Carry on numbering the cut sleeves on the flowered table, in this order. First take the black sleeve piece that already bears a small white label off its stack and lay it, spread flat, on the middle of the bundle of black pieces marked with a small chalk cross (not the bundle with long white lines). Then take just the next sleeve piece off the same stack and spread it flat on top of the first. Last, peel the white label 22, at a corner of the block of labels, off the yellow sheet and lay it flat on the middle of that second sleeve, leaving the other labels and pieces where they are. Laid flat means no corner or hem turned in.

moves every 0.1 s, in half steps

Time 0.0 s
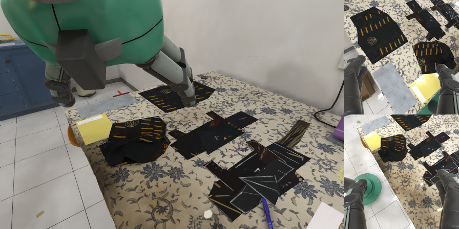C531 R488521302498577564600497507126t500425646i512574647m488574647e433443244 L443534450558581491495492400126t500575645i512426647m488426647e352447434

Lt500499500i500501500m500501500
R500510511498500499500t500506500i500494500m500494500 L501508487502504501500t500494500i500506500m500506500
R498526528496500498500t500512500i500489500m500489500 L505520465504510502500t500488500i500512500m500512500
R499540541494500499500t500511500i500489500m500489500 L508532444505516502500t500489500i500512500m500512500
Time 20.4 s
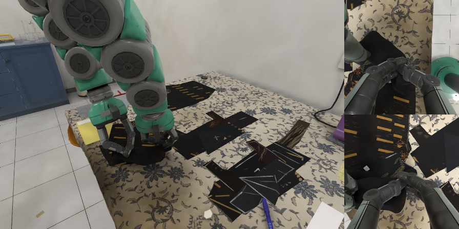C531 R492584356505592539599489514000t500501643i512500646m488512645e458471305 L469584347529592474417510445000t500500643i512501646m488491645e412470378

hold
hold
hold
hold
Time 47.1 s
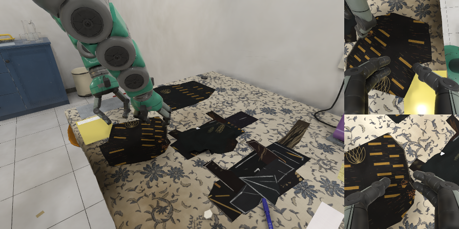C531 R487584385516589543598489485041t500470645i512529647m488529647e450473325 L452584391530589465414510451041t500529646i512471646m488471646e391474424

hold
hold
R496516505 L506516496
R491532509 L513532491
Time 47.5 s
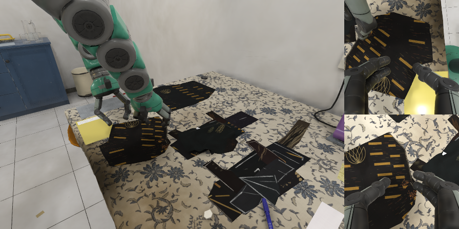C531 R487586386516589543598490485041t500470645i512529647m488529647e450474325 L453586390530589465414510451041t500529646i512471646m488471646e392475424

R490540513 L517540488
R490540513 L518540489
R489540510 L518538489
R490536508 L516532490
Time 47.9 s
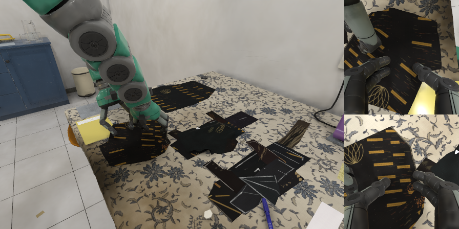C531 R485595388516589543598490485041t500470645i512529647m488529647e452480329 L457595388530589465413509451041t500529646i512471646m488471646e399482423

R493522506 L507520494
L501508498
hold
R502498501
hold
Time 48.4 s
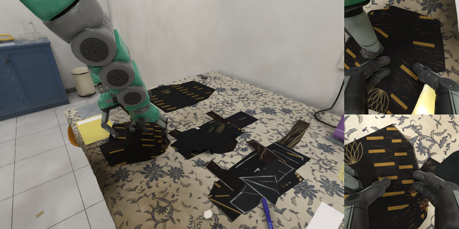C531 R484596389516589543598490485041t500470645i512529647m488529647e453482330 L458596387530589465414510451041t500529646i512471646m488471646e400484422

hold
R500502500 L500502500
R500508500 L500508500
R500512500 L501512498
R500512500 L501512498
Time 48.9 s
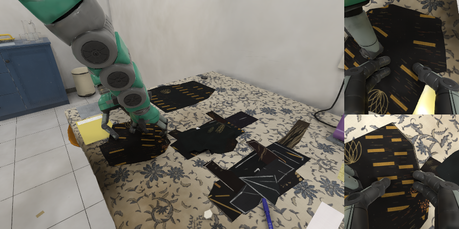C531 R484597389516589543598490485041t500470645i512529647m488529647e453484330 L458597387530589465414510451041t500529646i512471646m488471646e401485423

R500510500 L500510500
R500510500 L500510500
R500512500 L500512500
R500500500 L500500500
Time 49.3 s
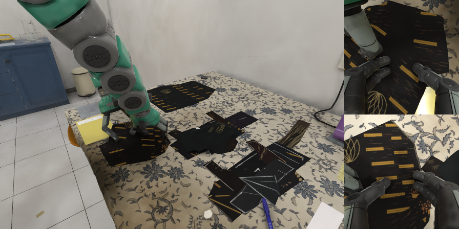C531 R484599389516589544598490485041t500470645i512529647m488529647e454485330 L458600387530589465414510451041t500529645i512471646m488471646e401487423

Lt500501500
hold
hold
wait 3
R500502500t500499500
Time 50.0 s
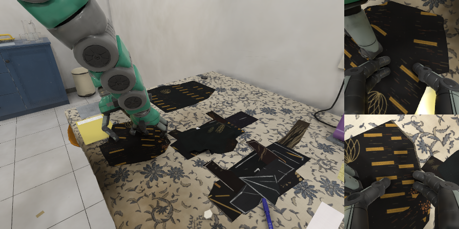C531 R484599389516589543598490485041t500470645i512529647m488529647e454485330 L458600387530589465414510451041t500529645i512471646m488471646e401486423

R499504502501500498500 L500502500501500498500
L501502498
R499506502 Lt500501501
Rt500499501
L502504501t500502501
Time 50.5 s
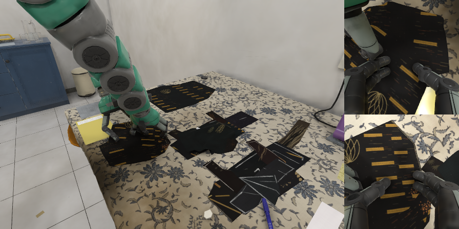C531 R484599389516588544598489485041t500471645i512529647m488529647e454485330 L458600387531589465414511451041t500529645i512471646m488471646e401486423

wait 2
Rt500498501 L501504498
hold
Rt500500501i500498500m500498500 Lt500499500i500501500m500501500
R499506502499500497500t500504500i500495500m500495500 L501504498501500498500t500495500i500505500m500504500
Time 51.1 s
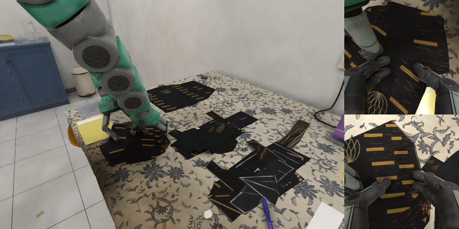C531 R484599389516588544598490486040t500471645i512528647m488528647e454485330 L458600387530589465414510451041t500529645i512472646m488471646e401486423

R497506501t500505500 L503504499502500496500
R497506503500500496500t500505500i500495500m500495500 L504504500t500495500i500505500m500504500
R497506503501500494500t500505500i500495500m500494500 L506502501502500495500t500495500i500505500m500504500
R497506501499500493500t500505500i500495500 L506502501t500495500i500505500m500504500
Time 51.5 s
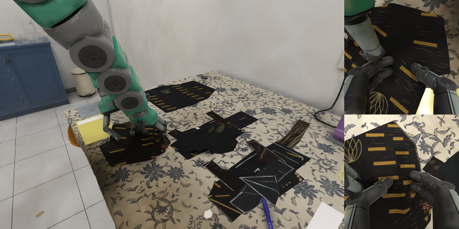C531 R483599389518588544598487486030t500475645i512522647m488523647e453485330 L458600387532588466414513451030t500524645i512478646m488476646e401487423

R497506501t500505500i500495500m500494500 L505502502502498495500t500495500i500505500m500504500
R497506501499502493500i500495500m500494500 L507502503505498494500t500495500i500505500m500504500
R497506501498502490500t500504500i500495500m500494500 L506502501506500492500t500495500i500505500m500504500
R496506500498500490500t500504500i500495500m500494499 L504502500504500491500t500496500i500504500m500504500
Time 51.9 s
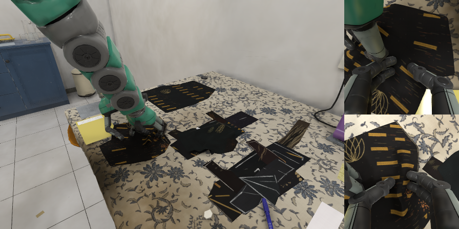C531 R483599389522588543597483485020t500480645i512516647m488516647e451484331 L459600387536588468415517451020t500519645i512483647m488481646e401486422

R493508501498500490500t500504500i500495500m500494499 L504502500504500491500t500496500i500505500m500504500
R493508501499500488500t500504500i500495500m500494500 L505502498506502492500t500496500i500505500m500504500
R495508502497500488500t500504500i500495500 L505502498507502490500t500496500i500505500m500504500
R494510504498502490500t500504500i500495500m500495500 Lt500497501i500505500m500504500
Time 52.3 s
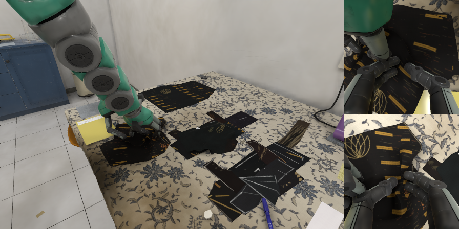C531 R482599389527587542596477487009t500484645i512511647m488511647e448484332 L460600387541587471416523451009t500513644i512488647m488485646e400487422

R494510504t500504500i500494500m500494500 L505500498t500497501i500506500m500504500
R497508503t500505500i500494499 Li500507499m500505500
R498508504t500505500i500494499m500494499 Lt500497501i500507499m500505500
Rt500505500i500494499m500494499 Lt500496500i500508499m500505500
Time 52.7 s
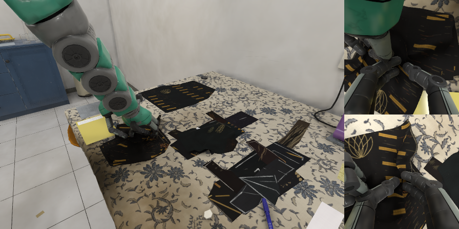C531 R481599389527586543596476487001t500488646i512507647m488506647e447483332 L461600388541586471416523451003t500510645i512491648m488489647e400487422

Rt500506500i500494500m500494500 L502500496503502497500t500495500m500505500
Rt500502499i500496499m500497499 Lt500495500i500509498m500506500
Rt500511495i500491496m500491496 L500502496t500495500m500506500
Rt500520490i500483492m500484492 Lt500494499m500502499
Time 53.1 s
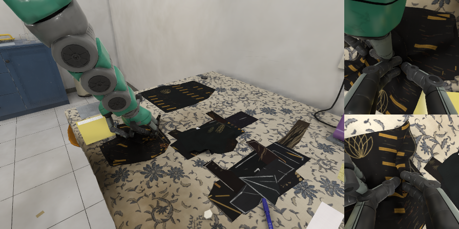C531 R481599388528586543596476487000t500490646i512505648m488505648e447483332 L461599388542586472416525451000t500508647i512493649m488491648e400487422

Rt500527485i500478488m500478488 Lt500495498i500508497m500505498
Lt500486493i500516493m500513495
Rt500523487 Lt500479487i500520489m500519491
Lt500477485i500522488m500519490
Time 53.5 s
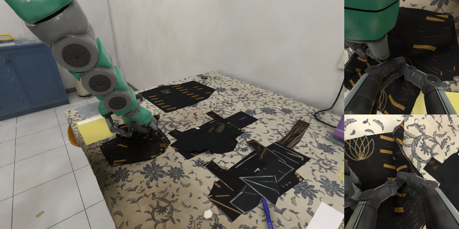C531 R481599389528586542596475486000t500494644i512499645m488504647e447483333 L461600387542586472416525452000t500500643i512502645m488498645e400487422

Ri500486492 Lt500481488i500517490m500515492
L500502500500500500500i500513493
Lt500484490
hold
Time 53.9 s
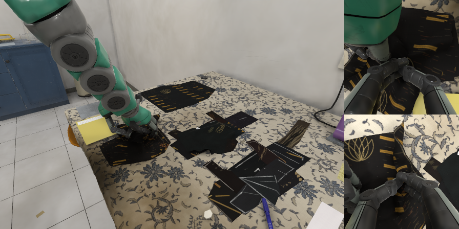C531 R481599389529586542596474486000t500494644i512499645m488504647e446483334 L461600387542586472416525452000t500499642i512505644m488498645e400487421

hold
R501492498 L501486498
R502474496 L502470495
R505462494 L506460492t500486491i500511494m500512494
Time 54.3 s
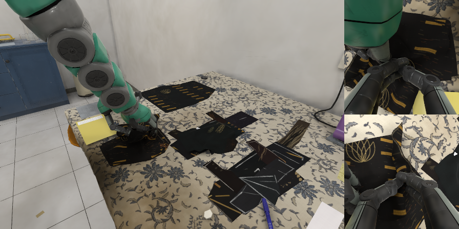C531 R481595388529586542596475486000t500494644i512498645m488504647e445481334 L461596386542586472416525452000t500499642i512505644m488499644e399484420

R507458490 L507458490t500491496i500506497m500507497
R506460487 L508458488t500495498i500503499m500504499
R506466487 L508464488
R504480491 L504480491i500504498m500504498
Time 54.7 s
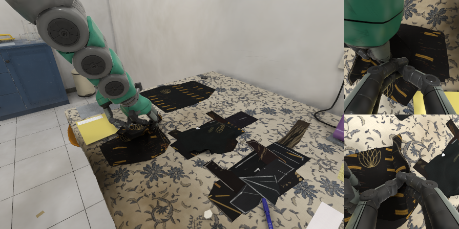C531 R482587386529586542596475486000t500495644i512498645m488505647e443474330 L463587384542586472416525452000t500499643i512504645m488499645e398477416

L502494496t500492496i500506497m500506497
Lt500489494i500508496m500508496
Lt500487493i500510495m500510495
Lt500506503i500492502m500496502
hold
Lt500506502
